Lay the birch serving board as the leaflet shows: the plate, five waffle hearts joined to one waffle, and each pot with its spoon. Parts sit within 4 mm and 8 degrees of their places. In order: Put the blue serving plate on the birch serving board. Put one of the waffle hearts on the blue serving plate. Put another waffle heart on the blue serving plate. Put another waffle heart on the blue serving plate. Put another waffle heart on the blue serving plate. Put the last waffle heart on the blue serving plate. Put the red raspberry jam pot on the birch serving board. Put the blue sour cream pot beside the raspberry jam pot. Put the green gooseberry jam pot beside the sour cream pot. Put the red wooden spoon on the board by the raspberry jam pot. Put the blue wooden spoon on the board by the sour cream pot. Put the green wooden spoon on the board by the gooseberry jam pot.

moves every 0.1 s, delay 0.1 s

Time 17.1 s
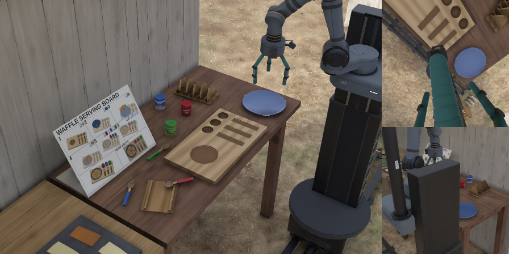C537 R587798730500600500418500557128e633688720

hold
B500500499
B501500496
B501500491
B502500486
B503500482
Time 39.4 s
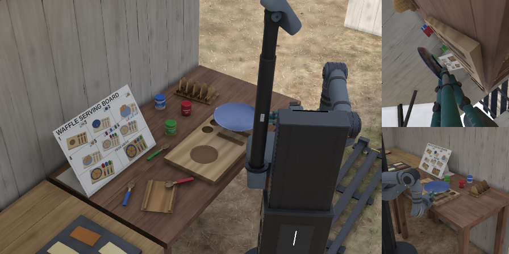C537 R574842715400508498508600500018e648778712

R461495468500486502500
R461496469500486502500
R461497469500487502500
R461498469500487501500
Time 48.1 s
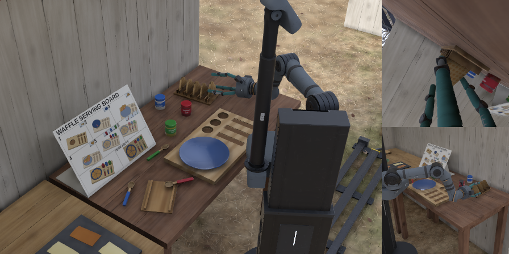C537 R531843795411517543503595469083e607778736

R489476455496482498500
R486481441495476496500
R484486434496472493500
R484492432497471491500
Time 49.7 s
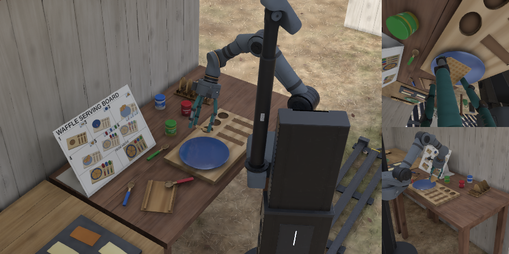C537 R509838690484592465564537567083e565737694

R487519444527472493500
R488520451524475495500
R490519462519481497500
R493515474513487498500
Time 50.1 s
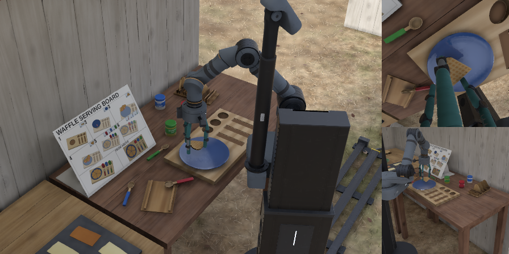C537 R504846668501600498534501594083e550738671

R497507487507493499500
hold
R500500500
hold
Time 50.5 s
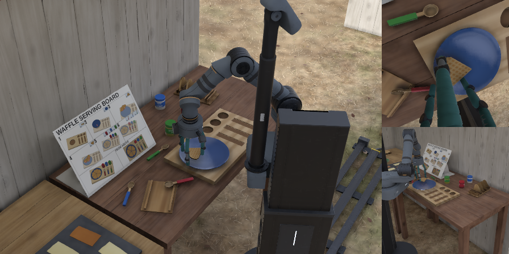C537 R503849663502600508526492596083e548740667

hold
hold
R500507500499501500500
R499514500
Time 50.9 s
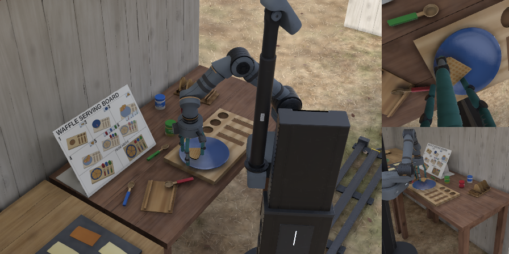C537 R503849663502600508526492596083e547740667

R499515500
R499510500
R500505500
R500502500499500501511e503503502
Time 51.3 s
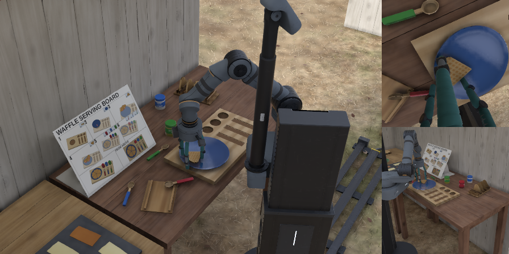C537 R502855663502600507527493596083e545743667

Re503502502
R500501500500500500500
hold
hold
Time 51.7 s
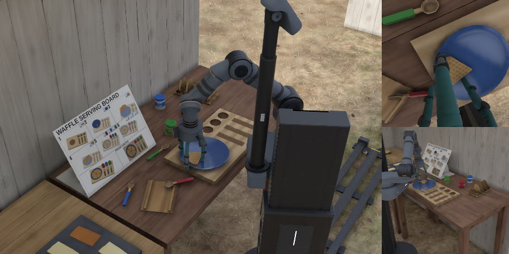C537 R503855663501600507527493596094e546743667

hold
R500489500
R500478503498502500512
R504473517493510501500
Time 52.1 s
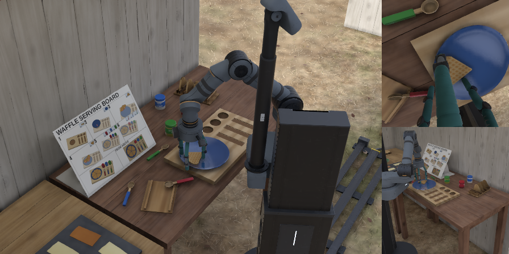C537 R502852663501600506527494596094e548741668

R508474534486520503500
R512477549480528504500
R513481556477532506500
R512485558476533508500
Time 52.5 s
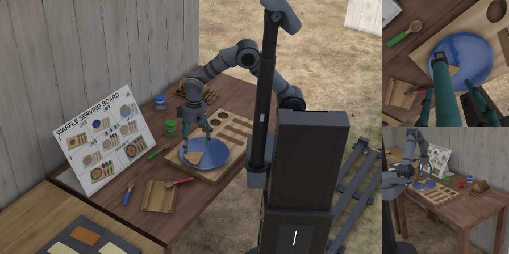C537 R506841679495599485556515582106e561736687

R512488559476532510500
R512490561478531513500
R512491562480531515500
R512493562482530517500
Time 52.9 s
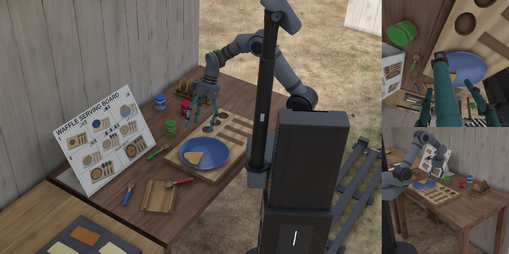C537 R511836704467586462579548538106e578740707

R511495563484529518500
R511497564487529519500e542526531
R512498565490528520500
R514499564493527520500
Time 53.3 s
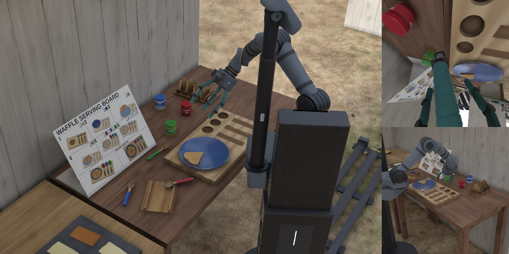C537 R516834731430564467570571491106e595750721

R513501565496527519500
R513503566499527518500
R514505565502526517500
R514508564505525515500
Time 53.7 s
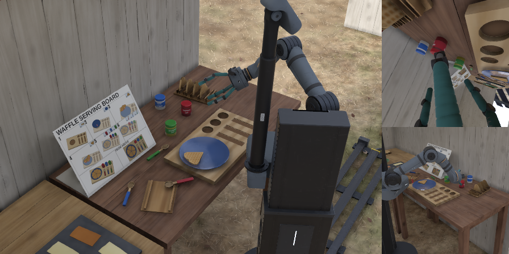C537 R522834759408540496539586466106e607762728

R514512563506525512500
R512516559507523510500
R511518551507520508500
R509517538505516505500
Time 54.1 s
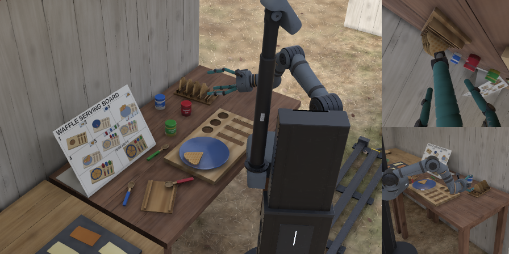C537 R528839786407522530511593466106e609777733

R505514526503512503500
R501508512
R498504502501502500500
hold
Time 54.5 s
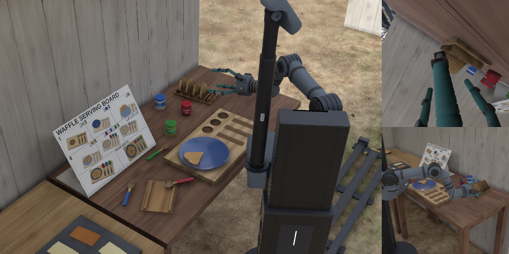C537 R531844796411516543502595469106e609783734

R498501498
R499500499
hold
R499500499
R498500499
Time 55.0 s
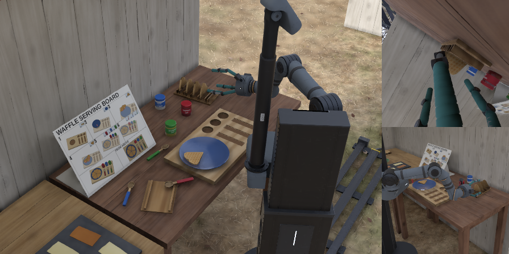C537 R530844795411516544502595470106e608782733

hold
hold
hold
R490508504
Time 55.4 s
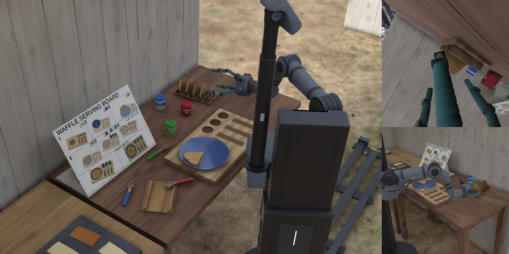C537 R530844795411516543503595470106e608782733

R480514509499500500500
R475514511
R479509511
R490505507
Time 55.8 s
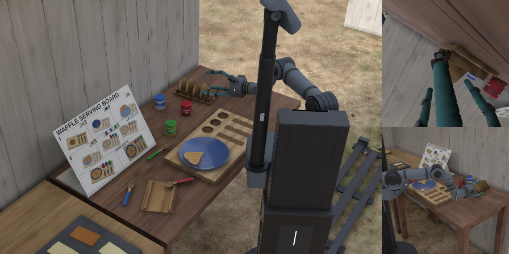C537 R521849799411516543503595469106e601789736

R501504505500501499482
R506505504
R505504502
R502503501
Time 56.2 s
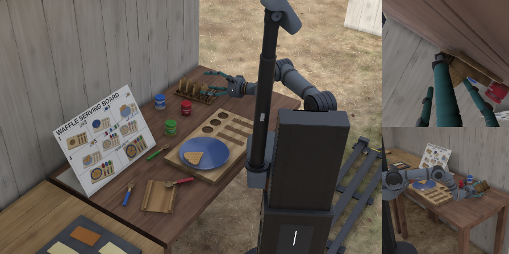C537 R522850801411517543503595469091e601790737

hold
hold
R500500501500500500494
hold
hold
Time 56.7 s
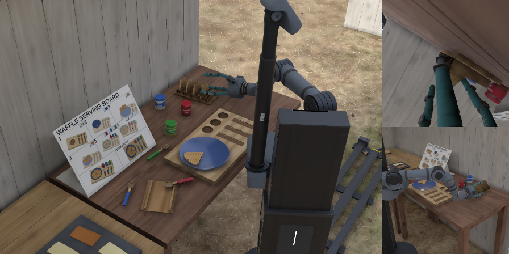C537 R522851801411517543503595469087e602791737

R500500500
hold
hold
hold
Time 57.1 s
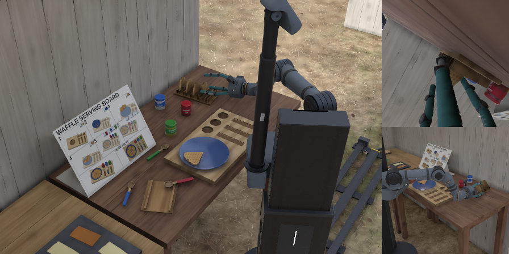C537 R522851801411517543503595469083e602791737

hold
hold
hold
R500499501
hold
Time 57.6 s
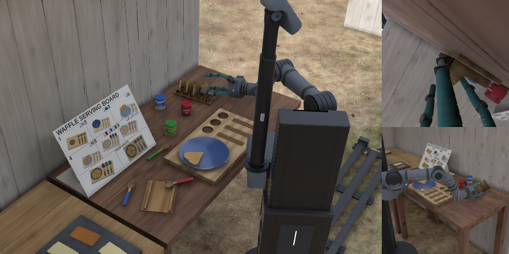C537 R522851801411517543503595469082e602791737

hold
hold
R500488500
R500476498501499500500
R496470490503494497500
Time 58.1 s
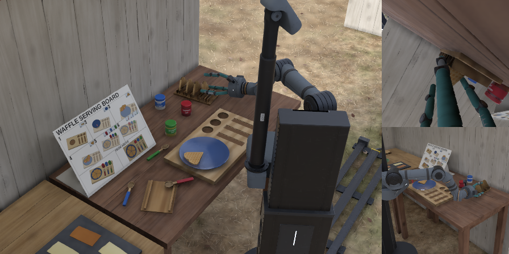C537 R522847801411517543503595469082e602786737

R490471478506488493500
R486475462510480487500
R486481446512474483500
R490487437514471480500
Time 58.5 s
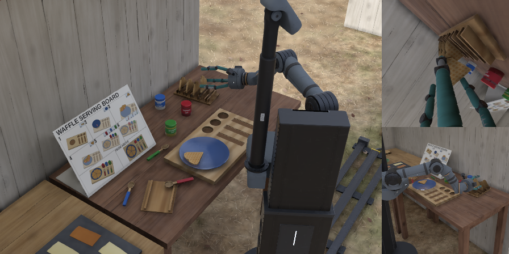C537 R518836789407526526521596482082e603771733

R494494434514471480500
R496498433515470480500
R497500432516469480500
R499501432517469480500
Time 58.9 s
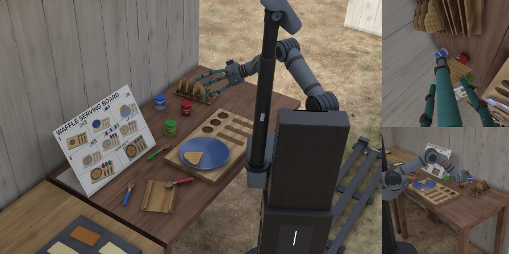C537 R516833762413550497549585518082e600755724

R500503433518468481500
R502504433519467482500
R503506434519466483500
R504507434520465484500
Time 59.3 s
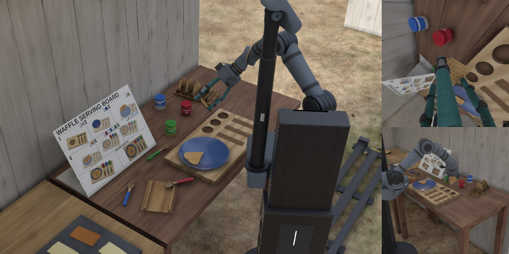C537 R516834734436574480550560562082e593742711

R504507435521463485500
R505508436521462487500
R506510437520461489500e480488464
R507511436520459490500e481491463
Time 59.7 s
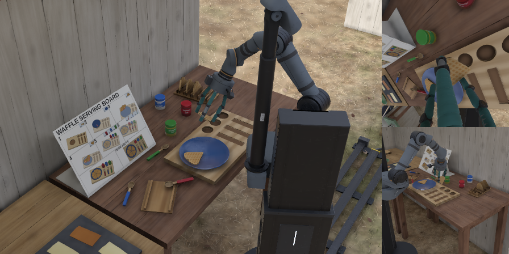C537 R518837706464591479515528595082e585734696

R508511437520458491500
R508513438518457492500
R509516440517457494500
R510517445515459495500
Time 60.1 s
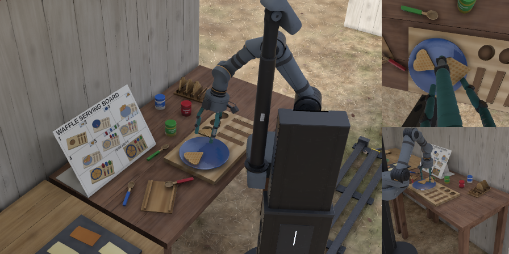C537 R521842680485598491457501590082e577731679

R511516451512464495500
R509514462509472496500
R507511474506481497500
R504506487503490498500
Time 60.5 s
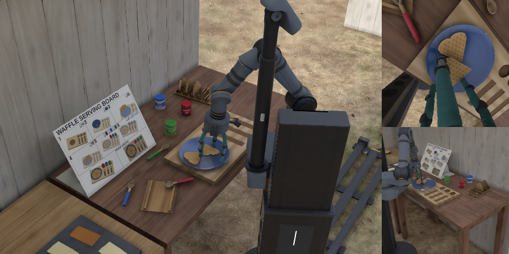C537 R525848661492600504420491559082e571732667

hold
hold
hold
hold
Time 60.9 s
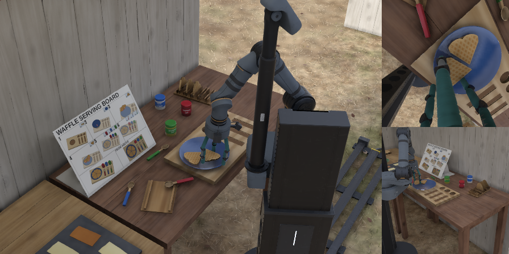C537 R526849659493600505416492554082e570733667

R499506499499501499500
R498512498499501497500
R497513499
R498510500
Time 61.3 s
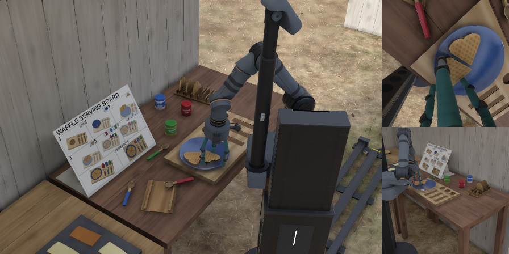C537 R525853658496600504417494555082e566735666

hold
R501501500499500500512
hold
R500500500500500500500
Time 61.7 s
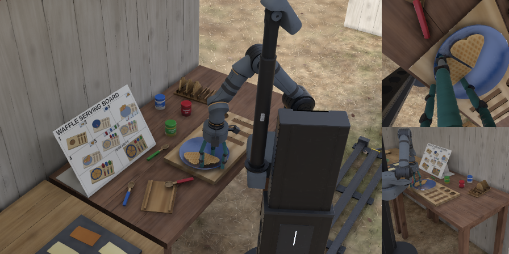C537 R525854658496600503417495555087e565736666

hold
hold
hold
hold
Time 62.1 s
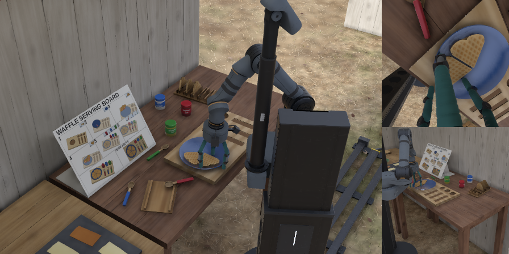C537 R525854658496600503417495555094e565736666

R500489501
R499478505499503500512
R495478522495516501500
R490485541490531502500
R488489555486541502500
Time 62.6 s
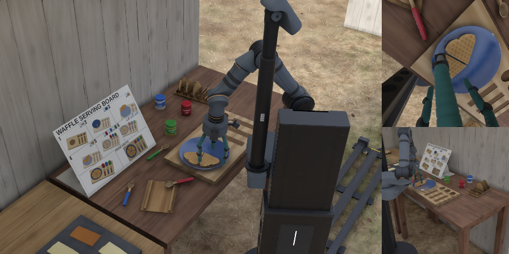C537 R524847665495600499427497568105e570732674

R488490561484544502500
R489491562482545504500
R491492562481545505500e520511544
R493493564480544507500
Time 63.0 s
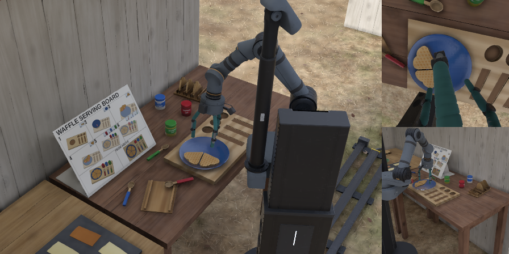C537 R519843690484597480483517597106e576735693

R493494565479542508500
R493495566479541510500
R493496565479540512500
R495496566479538515500
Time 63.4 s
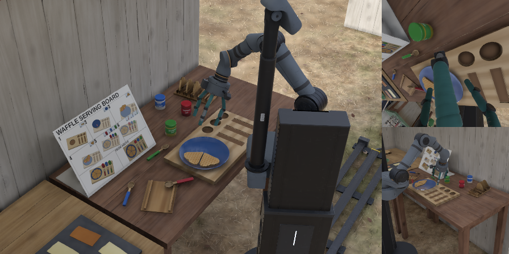C537 R516840718457585469537548580106e585743712

R496497567480536516500
R497498567481535517500
R497498567482534518500
R499499568483533519500
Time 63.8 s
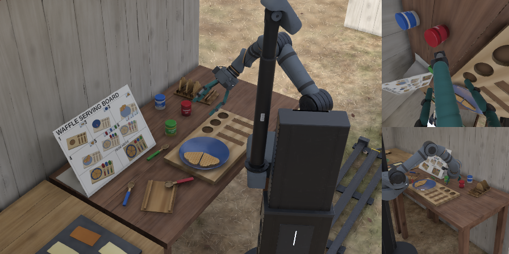C537 R515839747425562478554577535106e595756727

R500501568484533520500
R501503568486532520500
R504504567488532520500
R508507562489531519500
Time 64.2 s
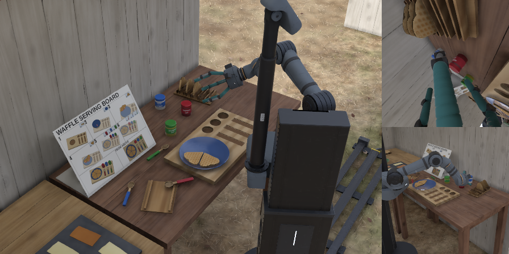C537 R515839777407535506535593492106e601772735

R511511555490529517500
R511512542492524512500e498528500
R509512527495518508500e497520496
R504507511497510504500e496510497
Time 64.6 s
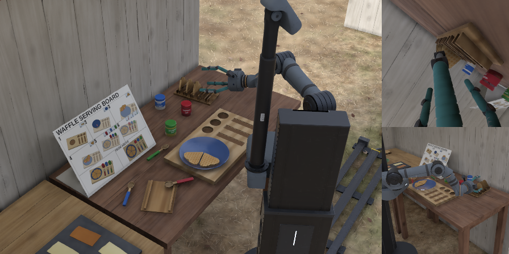C537 R521842799409518538506596471106e602784737

Re496501498
R497502498
hold
R498500499
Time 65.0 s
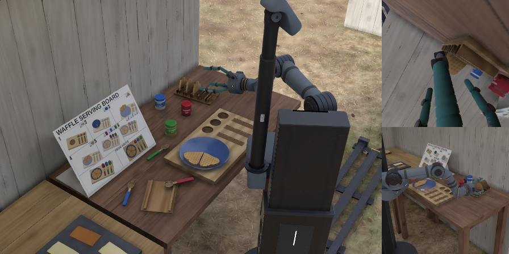C537 R521844801411516543503595469106e601785736

R492506500
R486511503
R482513506
R482511507
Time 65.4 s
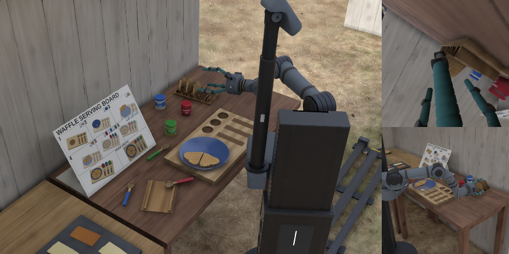C537 R517847802411516543503595469106e598789738

R484507506
R487504506
R494504505
R502504504500501500482
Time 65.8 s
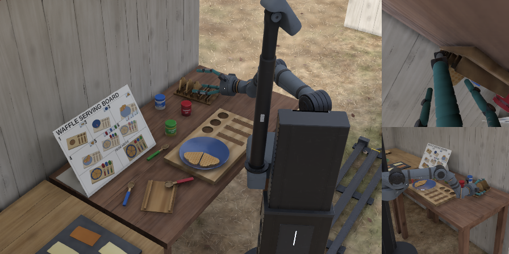C537 R511850804411516543503595469106e593793739

R506504503
R505503502
R502502501
R501501501
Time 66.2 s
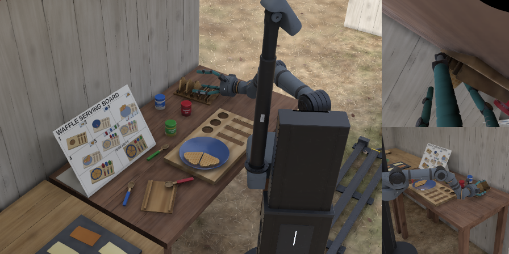C537 R513851805411516543502595469091e594794739

hold
R500501500500500499494
hold
hold
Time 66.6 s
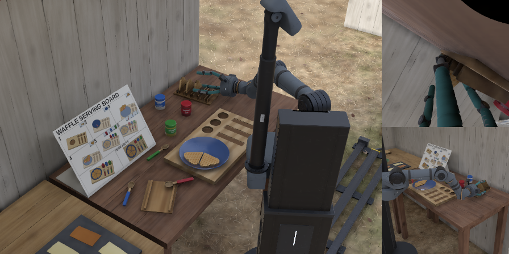C537 R513851806412517543503595469087e594794739

hold
R500500500501500500500
hold
hold
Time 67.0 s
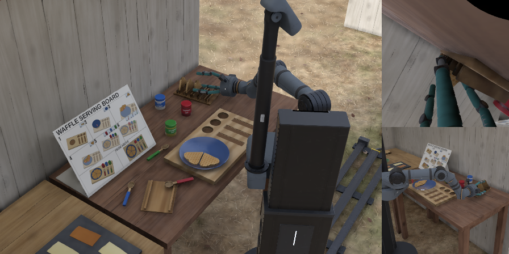C537 R513851805411517543503595469083e595794739

hold
R500488501
R500476499501499499500
R501471488505495495500
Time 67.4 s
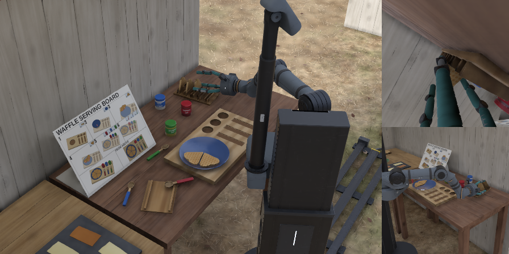C537 R513846805411517543504595470083e595789739

R504473476510490490500
R507476461518482483500
R508480448524476478500
R509486441527472477500
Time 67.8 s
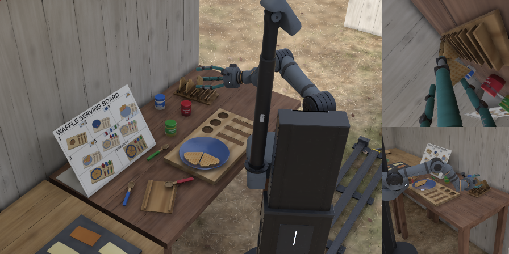C537 R515836790409529528530595498083e601772733

R509492440528470477500
R510496442529468478500
R510498444529466480500
R511499445528465482500
